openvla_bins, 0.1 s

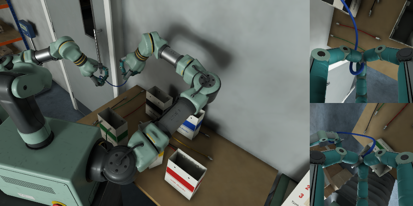R -143 -137 945, -54 42 73, 61 79 0, 9, tips 0 -14 132, 9 8 132, -8 8 131. L -256 -111 996, 47 51 72, 10 78 -62, 7, tips 0 13 132, 8 -4 131, -11 -6 132. Base. Camera 1801, 6 -73 -68

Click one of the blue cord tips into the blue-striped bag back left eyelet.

124 135 135 134 132 124 0 128 128 128 128 128 128 128 128 128 125 117 119 104 124 105 6 128 128 128 128 128 129 128 128 128 128 128 128
